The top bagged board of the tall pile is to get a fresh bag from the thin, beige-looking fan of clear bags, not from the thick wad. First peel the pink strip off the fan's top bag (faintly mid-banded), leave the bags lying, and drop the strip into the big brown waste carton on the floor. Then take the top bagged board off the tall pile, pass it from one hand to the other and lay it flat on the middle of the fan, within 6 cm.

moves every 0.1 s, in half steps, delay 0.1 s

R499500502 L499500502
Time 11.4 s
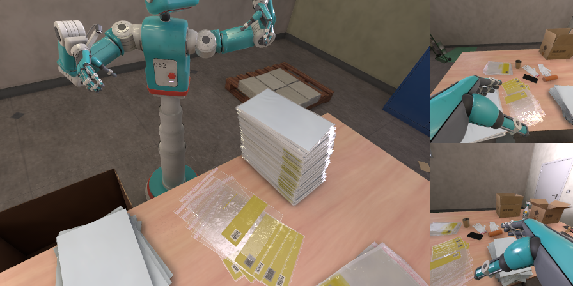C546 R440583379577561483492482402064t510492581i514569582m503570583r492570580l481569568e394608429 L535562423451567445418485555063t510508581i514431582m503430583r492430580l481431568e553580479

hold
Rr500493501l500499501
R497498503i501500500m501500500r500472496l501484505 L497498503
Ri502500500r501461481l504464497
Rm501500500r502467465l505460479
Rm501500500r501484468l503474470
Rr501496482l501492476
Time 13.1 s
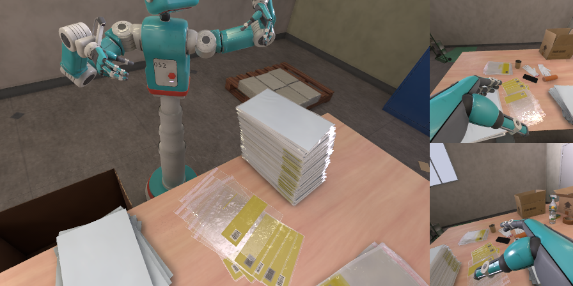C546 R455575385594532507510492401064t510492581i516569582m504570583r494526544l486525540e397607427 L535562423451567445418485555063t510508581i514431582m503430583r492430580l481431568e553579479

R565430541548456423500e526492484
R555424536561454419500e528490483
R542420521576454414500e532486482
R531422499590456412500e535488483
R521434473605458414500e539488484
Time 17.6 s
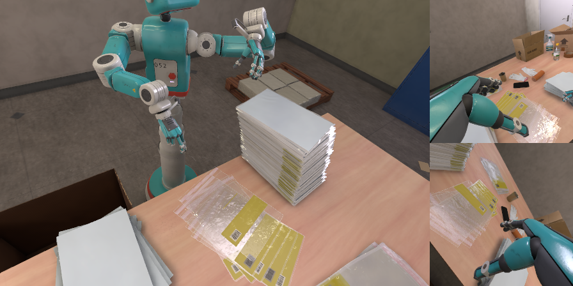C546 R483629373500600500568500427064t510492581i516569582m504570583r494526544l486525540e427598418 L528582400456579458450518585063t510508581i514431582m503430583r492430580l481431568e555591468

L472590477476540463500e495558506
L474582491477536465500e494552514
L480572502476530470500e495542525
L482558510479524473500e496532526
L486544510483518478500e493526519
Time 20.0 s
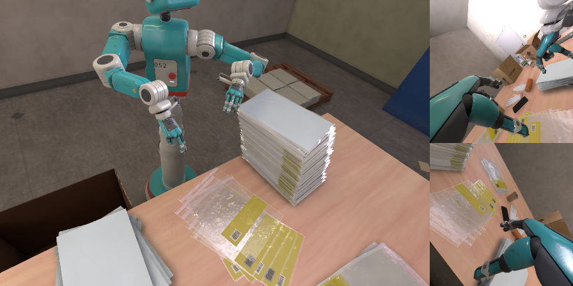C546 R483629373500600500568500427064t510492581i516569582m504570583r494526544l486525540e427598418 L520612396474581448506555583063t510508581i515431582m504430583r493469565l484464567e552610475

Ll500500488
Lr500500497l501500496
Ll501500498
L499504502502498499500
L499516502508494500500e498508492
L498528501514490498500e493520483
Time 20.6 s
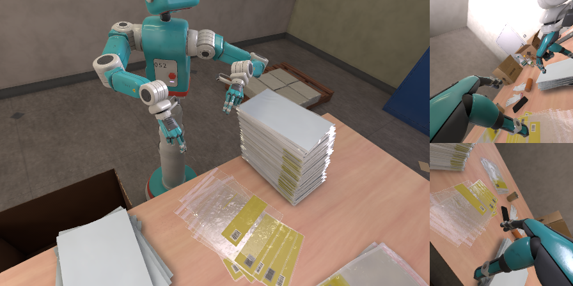C546 R483629373500600500568500427064t510492581i516569582m504570583r494526544l486525540e427598418 L520612395474582448506555583063t510508581i516431582m504430583r494473544l486475540e552610475

L498538499520486496500e491524478
L495544497524480495500e491524469
L489542497523478493500e486526462
L482538495520476492500e484526455
L477530494517474488500e482520449
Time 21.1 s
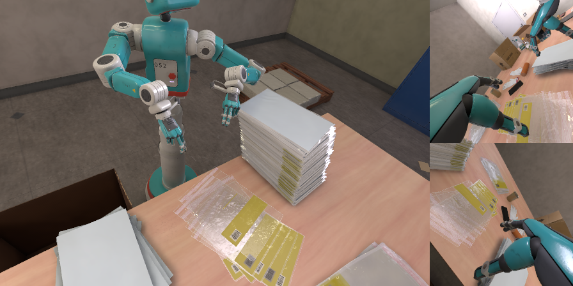C546 R483629373500600500568500427064t510492581i516569582m504570583r494526544l486525540e427598418 L519623395484590460495539592063t510508581i516431582m504430583r493473544l486475540e550617469

L477518492513474488500e478516442
L475506493509476487500e478512442
L475498495504478486500e479506446
L478492496500480485500e482500453
L483490499498486488500e485498463
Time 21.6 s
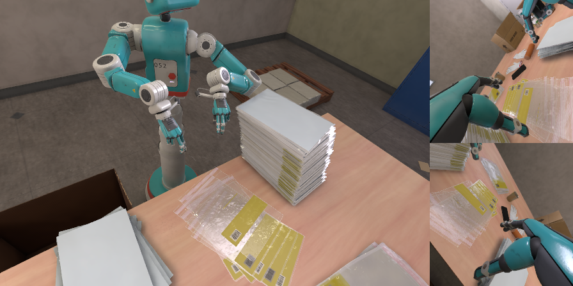C546 R483629373500600500568500427064t510492581i516569582m504570583r494526544l486525540e427598418 L514627392502595468478531592063t510508581i516431582m504430583r493473544l486475540e545621455

L490492501498490492500e489498476
L494494502e494500487
hold
hold
hold
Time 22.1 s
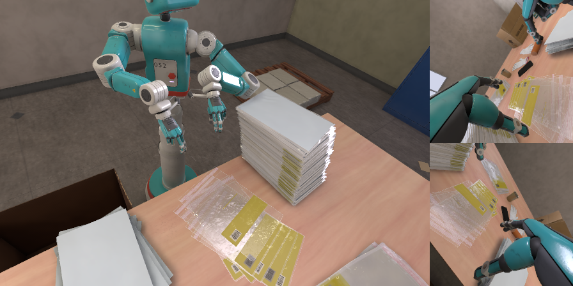C546 R483629373500600500568500427064t510492581i516569582m504570583r494526544l486525540e427598418 L512625392510594468472534590063t510508581i516431582m504430583r493473544l486475540e543620450

Le491514499
Le474536497
Le460552498
Le449556499
Le443554499
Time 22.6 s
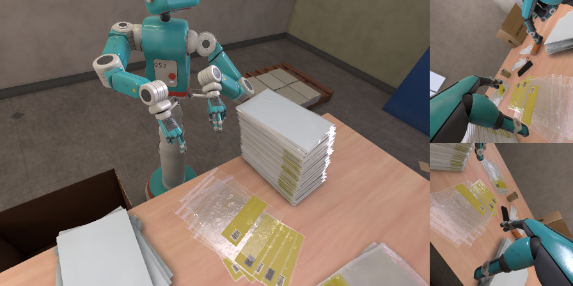C546 R483629373500600500568500427064t510492581i516569582m504570583r494526544l486525540e427598418 L512625392510594468472534590063t510508581i516431582m504430583r493473544l486475540e538626450

Le436550496
Le432544496
Le427538495
Le431528494
hold
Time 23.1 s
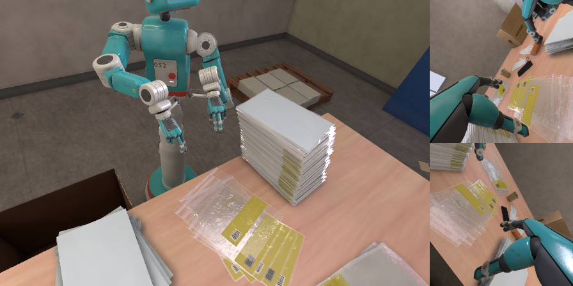C546 R483629373500600500568500427064t510492581i516569582m504570583r494526544l486525540e427598418 L512626392510594468472534590063t510508581i516431582m504430583r493473544l486475540e521639449

hold
hold
R499500504 L499500502e493504496
R499508502e506514500 L499508502e491512497
R497520503e506532500 L497518503e493522496
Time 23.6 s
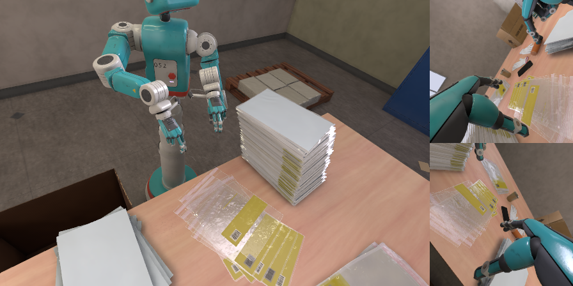C546 R483630373500600500568500427064t510492581i516569582m504570583r494526544l486525540e427598418 L512626392510594468472534590063t510508581i516431582m504430583r493473544l486475540e516641449

R497530505e506546498 L496530501e494532495
R497540505e506556498 L498540501e494542495
R497548503500500500500e506562498 L499548502e494548500
R497554503e506564498 L499554502e495550504
R497548503e506558498 L499548502e496548499
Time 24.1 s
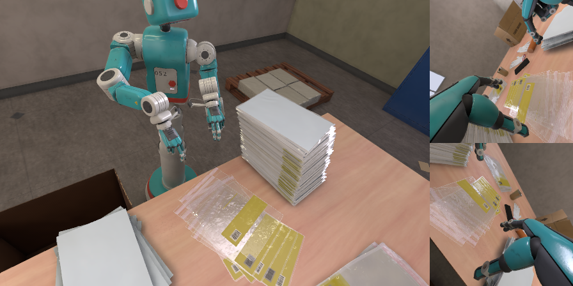C546 R483640373500600500568500427064t510492581i516569582m504570583r494526544l486525540e428611418 L512636392510594468472534590063t510508581i516431582m504430583r493473544l486475540e514650449

R497546505e504554499 L499544502e497546497
R497540505e503550497 L499540502e498542492
R497540503e503550497 L497540503e498544492
R499542502e505552496 L497542503e496544493
R499544502e505552496 L499544502e496546495
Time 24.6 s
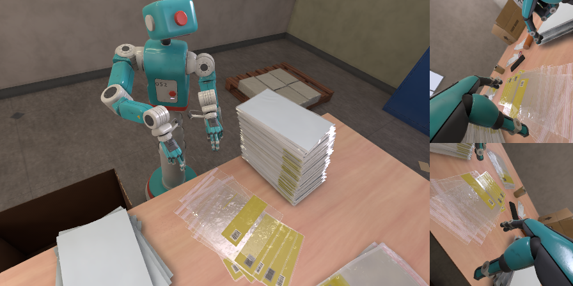C546 R483652373500600500568500427064t510492581i516569582m504570583r494526544l486525540e428625417 L512649392510594468472534590063t510508581i516431582m504430583r493473544l486475540e514663450

R497544503e503552497 L499544502e496546495
R497544505e503552497 L499542502e498544494
R497542503e503552497 L499542502e498544494
R499540502e503550497 L499542502e498544492
R499542502e503552497 L499544502e496546493
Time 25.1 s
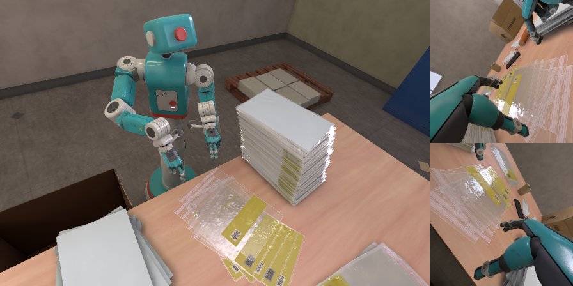C546 R482664373500600500568500427064t510492581i516569582m504570583r494526544l486525540e428639416 L512661392510594468472534590063t510508581i516431582m504430583r493473544l486475540e513675449

R497544505e503554497 L499542502e496546493
R497542505e503552497 L499540502e498544492
R497540503e505550496 L497540503e498542492
R499538502e505550496 L497540503e498544492
R499536502e505550496 L499536502e496542487
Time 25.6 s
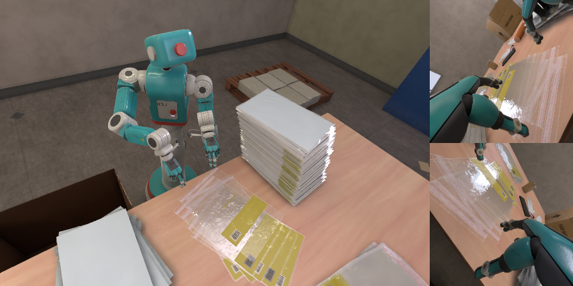C546 R483676373500600500568500427064t510492581i516569582m504570583r494526544l486525540e428653415 L512672392510594468472534590063t510508581i516431582m504430583r493473544l486475540e513687448

R499528502e505546494 L499528502e496540480
R497518505e505534496 L499518502e497526484
Re506518500 Le498512492
hold
hold
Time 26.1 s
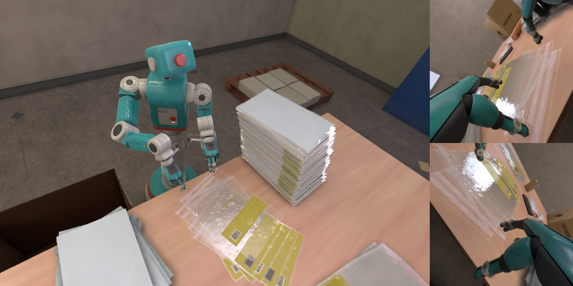C546 R483681373500600500569500427064t510492581i516569582m504570583r494526544l486525540e429663414 L512677392510594467473534590063t510508581i516431582m504430583r493473544l486475540e512695445

hold
hold
hold
R500500500t500501500i500499500m500499500 L498500501t500499500i500501500m500501500
R501502498t500504501i500497501m500496500 L498502501t500496501i500503501m500504500
R505504496t500510502i500494501r500501499l500501499 L500506500502498499500t500489502i500506501m500505500r500500499l500500499
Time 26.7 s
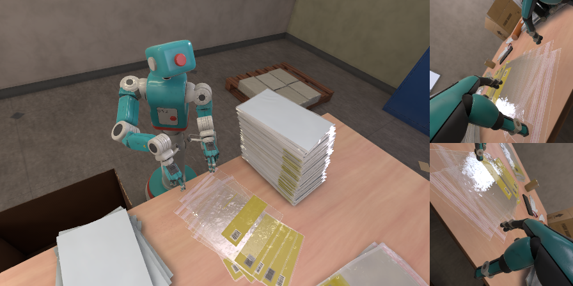C546 R483681373500600500568500427064t510493581i516569582m504569583r494526544l486525540e429663415 L512677392510594468472534590063t510507581i516432582m504431583r493473544l486475540e512695445

R506508494t500506500i500494500m500496500r500501500 L502510501502498501500t500494500i500506500
R510510491t500505501i500497500 L504512501502498501500m500505500
R511510488t500518500i499492501m500490500r500500499l500500499 L504514499502498501500t500491500i500503500m500506500
R513510488t500503500i500496500m500495500r500499500l500500501e518484499 L506514498504498501500t500496500i500504500m500504500r500500501
R513510488t500499499m500495500e518482499 L506514498504498501500t500495500i500505500m500505500
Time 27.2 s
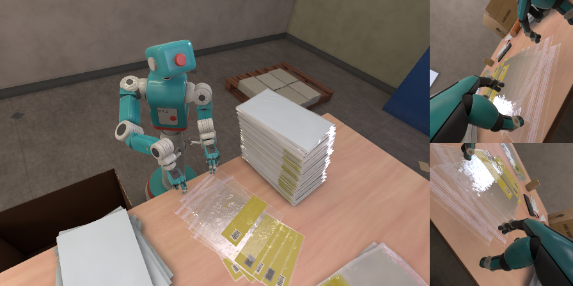C546 R486684370500600500569500427042t510508583i515559584m504560583r494527543l486526538e432663415 L513681391510595470471532590047t510496582i516439583m504439583r494474543l486475539e512696447

R511510488t500496499i500500499m500496500r500500501e520482498 L504514499504498501500t500497500i500504500m500505500l500500501
R512510490499498498500t500500499i500497500m500495500e523486499 L504516499504498501500t500496500i500505500m500507500
R510510491t500503500i500496500m500495500e523488501 L504516499502498501500t500496500i500505500
R508514493t500504500i500495500m500495500e523490501 L504514499502498501500t500496500i500510500m500507500
R505516494t500504500i500496500m500496500e520492502 L503514497504498501500t500496500i500505500
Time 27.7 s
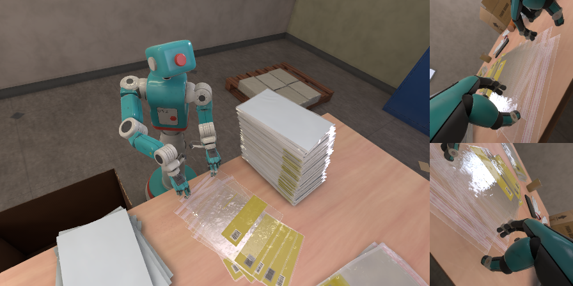C546 R489687366500600500569500428038t510507582i516555583m504554583r494526544l486526540e437659414 L515685390509596474469528591034t510491582i515447583m504447583r494474544l486475540e512697449

R501518498t500504500i500495500m500496500e513496502 L503514497504498501500t500491500i500506500m500510500
R499516502t500504500 L504514499504498501500t500495500i500505500m500505500
R499516504t500508499i500495499m500495499r500500499l500500499 L504514499502498501500t500491500i500506500m500505500e511500503
R497512505t500502500i500499500m500499500 L504512499502498501500t500495500i500506500m500505500e511498503
R497506505 L504510499502500501500t500495500i500506500
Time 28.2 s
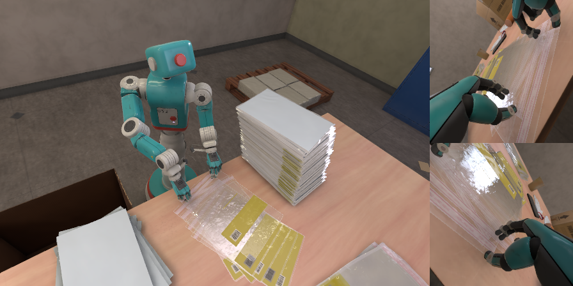C546 R490692365501600500569500428024t510514582i516548582m504548582r494527544l486526539e439659415 L516689389508597477467524591015t510481582i516457583m504456583r494474544l486475540e513697450

L502506499502500501500t500496499m500504499
R497500505l500500501 L501504502t501486495i499507498m500506497r500500499l500500499
Lt500498500i500502500m500501500
Lt501489496i499506498m500505498
Lt502483490i498510495m500509495r500500498l501500498
